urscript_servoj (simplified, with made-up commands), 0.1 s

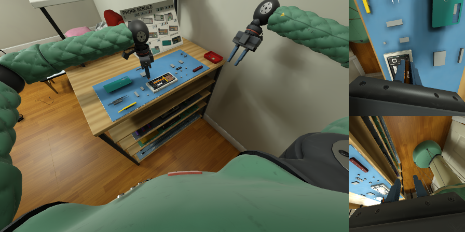R joints 74 79 -68 111 -61 93 -81, 614 -455 157, -21 45 -87, -91 -41 0, 34. L joints 84 29 -84 107 86 -94 170, 712 -9 84, 0 0 -100, 100 4 0, 12. Torso joints 581. Base. Camera 131 -21 507, 54 -13 -83, -24 -97 0
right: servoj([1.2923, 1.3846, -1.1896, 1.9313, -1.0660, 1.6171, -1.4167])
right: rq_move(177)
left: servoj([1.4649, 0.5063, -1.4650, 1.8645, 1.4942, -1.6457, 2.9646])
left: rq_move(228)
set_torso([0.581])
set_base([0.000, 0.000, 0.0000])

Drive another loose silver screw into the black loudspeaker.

left: servoj([1.4625, 0.5058, -1.4670, 1.8656, 1.4916, -1.6442, 2.9434])
left: rq_move(254)
set_base([0.000, 0.000, -0.0003])
